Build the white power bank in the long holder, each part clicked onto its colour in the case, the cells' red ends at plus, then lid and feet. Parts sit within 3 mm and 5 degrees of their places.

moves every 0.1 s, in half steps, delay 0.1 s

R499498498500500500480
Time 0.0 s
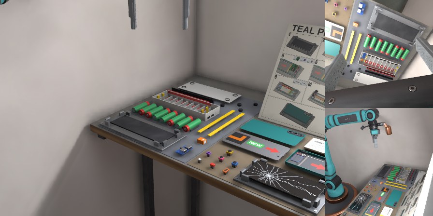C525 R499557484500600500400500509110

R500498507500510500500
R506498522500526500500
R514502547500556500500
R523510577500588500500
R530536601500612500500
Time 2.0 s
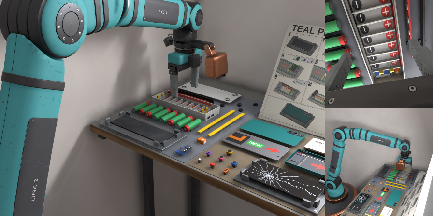C525 R518622540500600500565500576090

hold
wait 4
R496494498
R495494496
hold
hold
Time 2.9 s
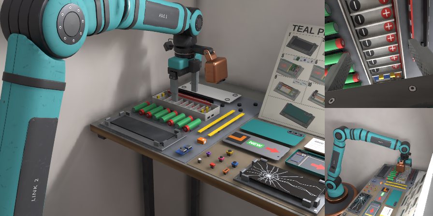C525 R517625540500600500565500576090

hold
hold
R500518500500502500500
R502536499
R502544499
R499534498
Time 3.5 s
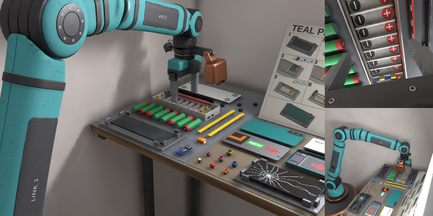C525 R517628540500600500566500576090

R499516498
hold
hold
R497496499499500498478
R497496499
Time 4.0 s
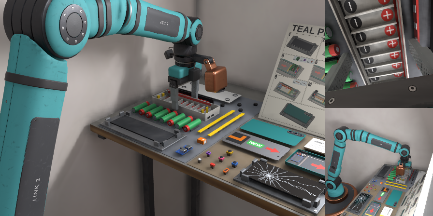C525 R518631540500600500566500575090

hold
R499498498500500500500
hold
hold
hold
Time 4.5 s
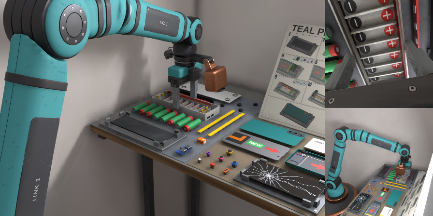C525 R518631540500600500566500576077

R497474499
R496452498
R488430488
R477426474
R457446451
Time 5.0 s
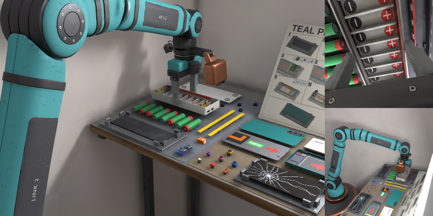C525 R517625539500600500566500575077

R439468429
R423488411
R417494403
R414496402
R419496407
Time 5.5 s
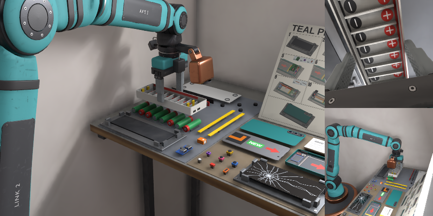C525 R504620524500600500566500575077

R433498423
R453498444
R472498468
hold
hold
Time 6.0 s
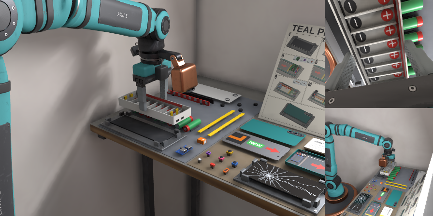C525 R493620512500600500566500575077

hold
hold
R487496487
R475496470
R460496452
R451500441
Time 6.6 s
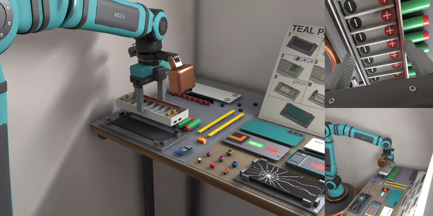C525 R491620509500600500566500575077

R458520453
R473542470
R487556487
R494556494
R498536497
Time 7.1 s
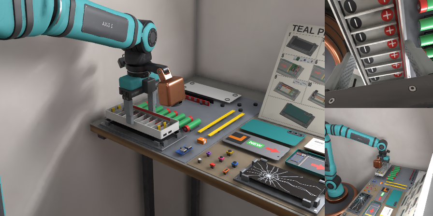C525 R485626502500600500566500575077

hold
R499506498
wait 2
R499502498500500500513
R499500498
R499498498
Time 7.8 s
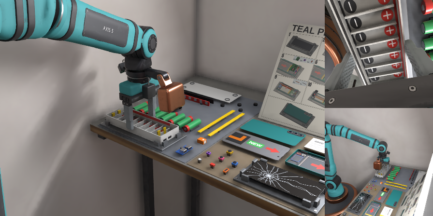C525 R485630502500600500566500575090

hold
hold
hold
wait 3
R500476500
R502458503
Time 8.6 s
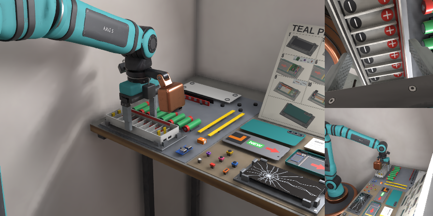C525 R485629502500600500566500575090

R513456522
R528470544500500500460
R549486578500500500460
R564496599500500500460
R574496612500500500470
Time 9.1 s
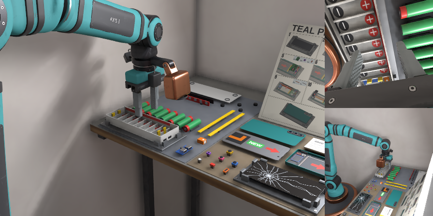C525 R490623510500600500566500575050

R577498617
R578498619
R576498620
R576498620
R575498618
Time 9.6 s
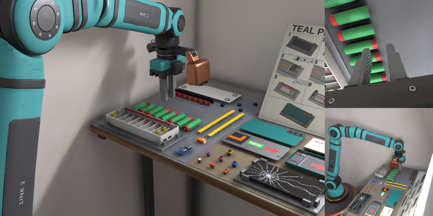C525 R506623534500600499566501576024

R572498613
R567500604
R552508579
R532516550
R516514523
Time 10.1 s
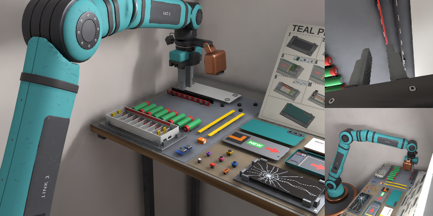C525 R519624555500600499566501576024

R505506509
hold
hold
hold
R496516498502500499490
R495532496
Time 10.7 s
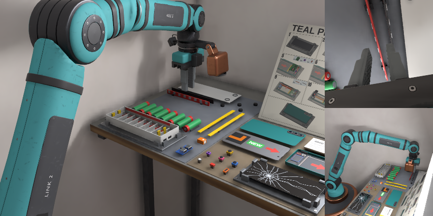C525 R521626557500600500566500575024

R495540496
R496534498
hold
R499504498
hold
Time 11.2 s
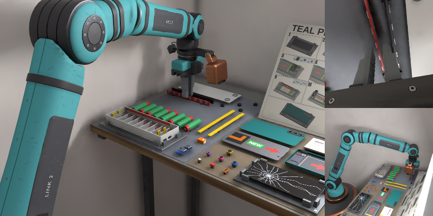C525 R520632557500600500566500575014

R499494498500500500486
R499496498
hold
hold
hold
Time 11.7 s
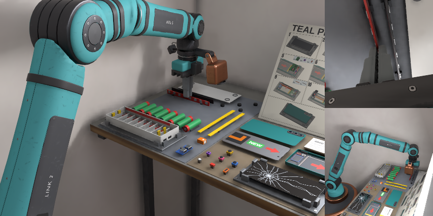C525 R521632557500600500566500576002

hold
R496468498
R492440491
R478408471
R460398445
R440422415
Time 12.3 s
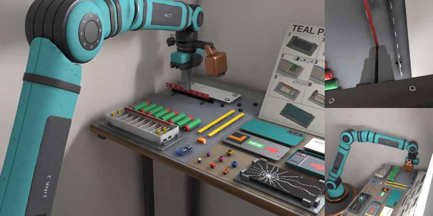C525 R519623555500600500566500575002

R424452392
R414482379
R411494374
R409496375
R412498376
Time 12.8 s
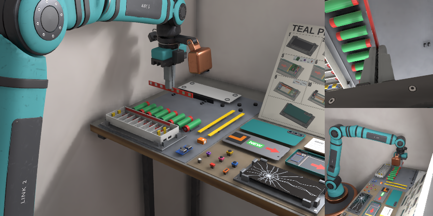C525 R504616533500600501566499575002

R416504383
R425514394
R443528420
R463538450
R483532475
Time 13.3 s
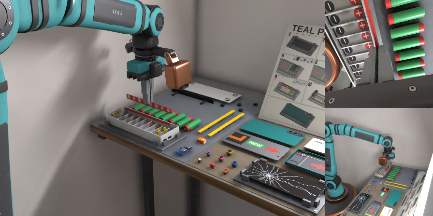C525 R489619512500600501566499575002

hold
R498504497
hold
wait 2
R499510498
R499520498
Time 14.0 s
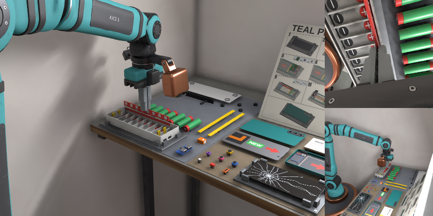C525 R488622511500600500566500575002

R499526498
R499520498
R501510502
R502502503
hold
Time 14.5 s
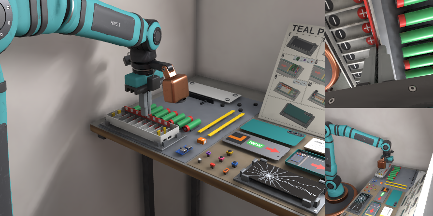C525 R488627511500600500566500575002

R500498500500500500510
R499496498500500500508
hold
hold
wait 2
R507486512
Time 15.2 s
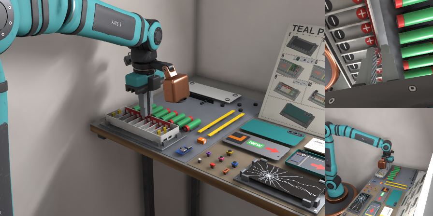C525 R488627511500600500566500576010

R520474530
R542474559
R560484585500500500514
R573494603
R581498612
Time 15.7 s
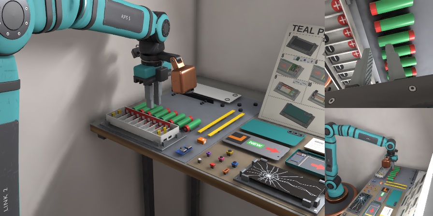C525 R495623521500600500566500576024

R582498614
R582498614
R583498616
R582498614
R578498612
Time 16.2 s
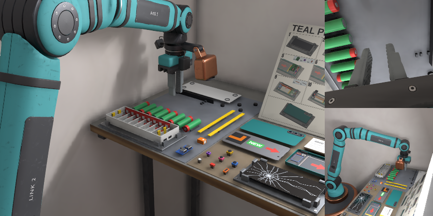C525 R514623547500600500565501576024

R571498600
R554506575
R535514547
R516514523
hold
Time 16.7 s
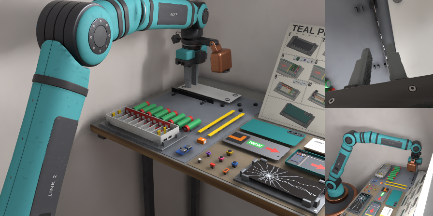C525 R524625561500600500565501576024

hold
hold
R497516499500500500490
R496532498
R496540498
R498532497
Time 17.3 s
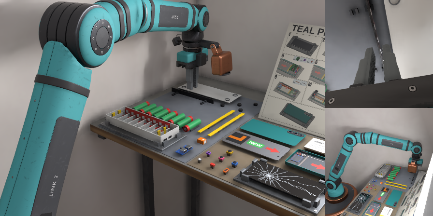C525 R525629562500600500565500576014

R498518497
R499506498
hold
hold
R499496498502500499486
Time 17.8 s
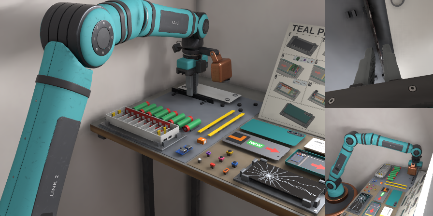C525 R525633562500600500565500576014

hold
hold
hold
R497496499
hold
hold
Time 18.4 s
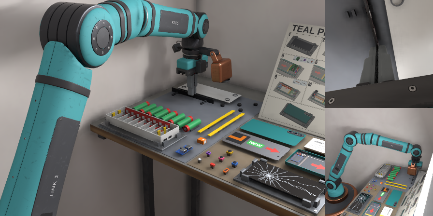C525 R525632562500600500566500576002

R497474495
R492450491
R479418473
R465404453
R445418428
R431444408
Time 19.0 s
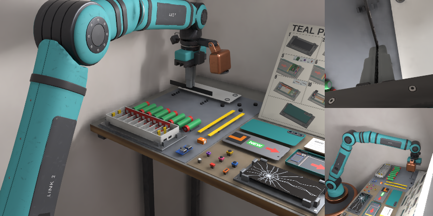C525 R521621557500600501566499576002

R422472397
R420488394
R419496392
R419498392
R419498392
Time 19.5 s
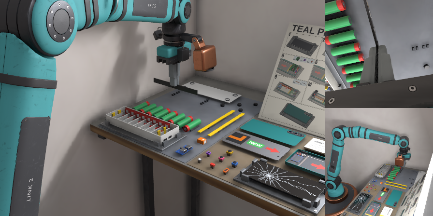C525 R506616537500600501566499576002

R419496392
R420496394
R419496392
R419498392
R420500394
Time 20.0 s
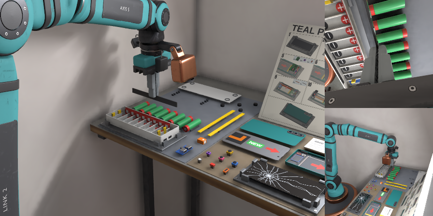C525 R490616516500600501566499576002

R426508404
R436518417
R456530442
R474534464
R488526484
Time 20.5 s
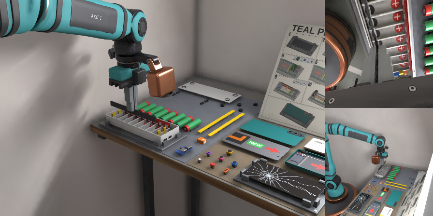C525 R478619500500600501566499576002

R496514493
hold
hold
R499498498
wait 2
R499508498
R500518500
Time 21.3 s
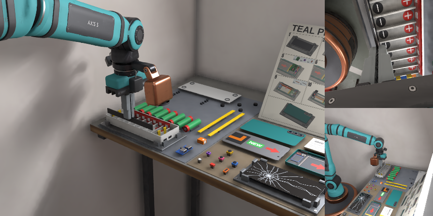C525 R477622498500600500565500576002

R500524500
R500520500
R496512498
R494504494
hold
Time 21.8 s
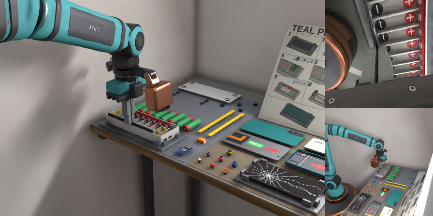C525 R477626498500600500565500576002

R497498495500500500510
R498498497500500500508
hold
hold
hold
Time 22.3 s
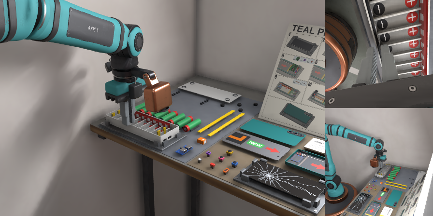C525 R476627497500600500565500576010

hold
R513490513
R524482528500500500540
R533484539500500500540
R533492539500500500537
R523496526500500500500
hold
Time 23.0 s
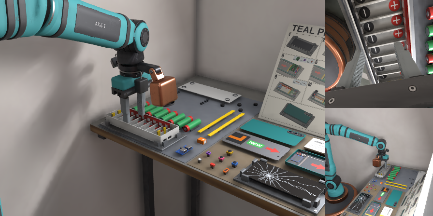C525 R481625502500600500565500576052

hold
hold
R499498498
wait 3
R499508498
R499518498
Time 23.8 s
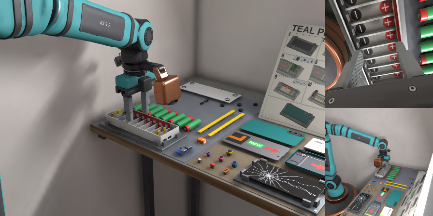C525 R482625504500600500565500576052

R499526498
R499530498
R498530497
R498528497
R499530498
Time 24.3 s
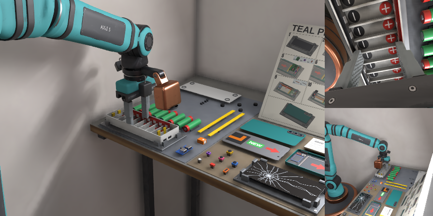C525 R482629504500600501565499576052

hold
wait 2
R499512498
R499498498
R499496498
R499496498500500500492
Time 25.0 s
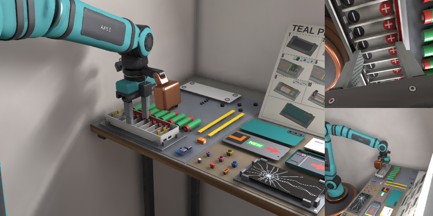C525 R482629504500600500566500576052

hold
R498494497
R501476495
R511460491
R539462479
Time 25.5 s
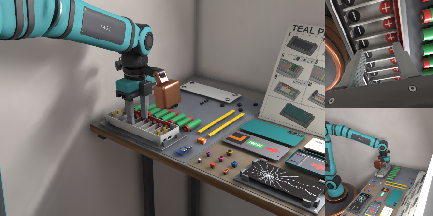C525 R483627504500600500566500576044

R572474464500502500484
R603490450
R623496441500504500500
R633498437
R636498435499504498500
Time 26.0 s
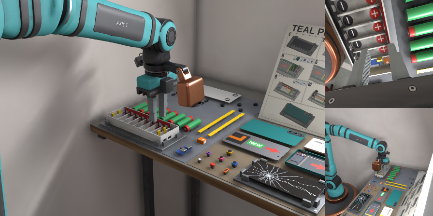C525 R499623496499600500566500575028

R633498437
R621500442499504498500
R592510455
R559520470
R527520484
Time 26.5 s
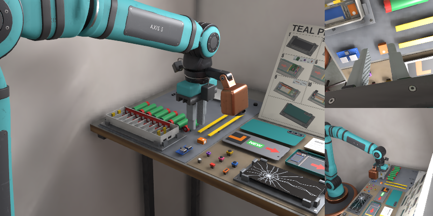C525 R524624485499600500568501573028

hold
R502502496
hold
hold
R499516498502494499500
R499534498502490499500
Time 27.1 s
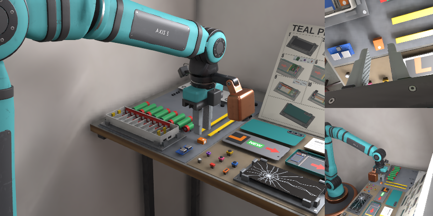C525 R526627484500600500568500573028

R499542498500490500500
R499534498
hold
hold
hold
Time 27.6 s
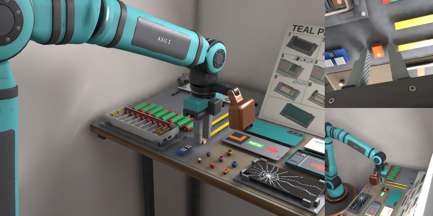C525 R526633484500600500565500576028

R497498499502500499479
hold
hold
hold
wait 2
R496474498
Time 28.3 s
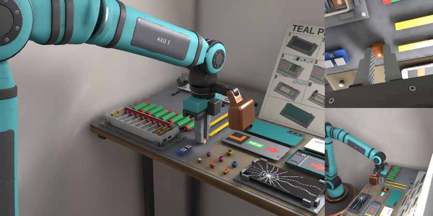C525 R526633484500600500565500576015

R493450500502500496500
R481426504509500492500
R466418509517500485500
R450438514526500477500
R438462516534502471500
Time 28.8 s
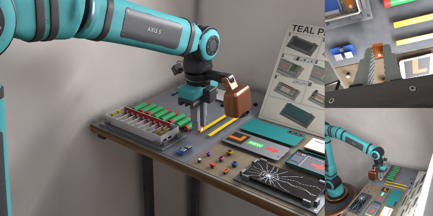C525 R523623485505600506564493576015

R431486520537502469500
R429494521539502467500
R433498521537500469500
R439502518535500472500
R456514512525500480500
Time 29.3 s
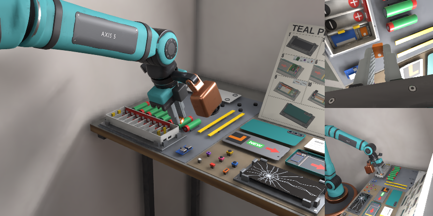C525 R510620489526592529560461570015

R472522507516500488500
R486520504
hold
hold
hold
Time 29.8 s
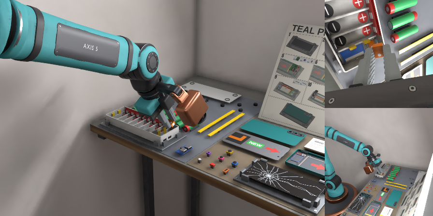C525 R505624491533587538557450566015

hold
R501498497
R501508497
R499522498
R499532498
R499530498
R498522497
hold
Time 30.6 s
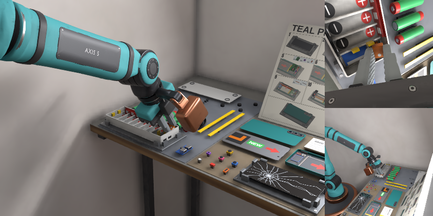C525 R505628491533587538557450566015

R499502498500500500510
R499498498500500500504
hold
hold
hold
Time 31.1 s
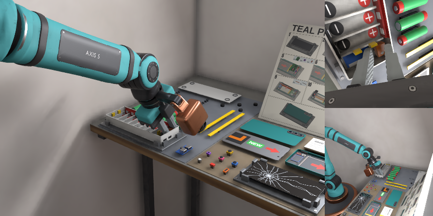C525 R505629491533587538557450566019

hold
R494488494
R492480491498500501500
R493478492489500509500
R496484498479500520481
R501492502470500527500
R503496505466500529500
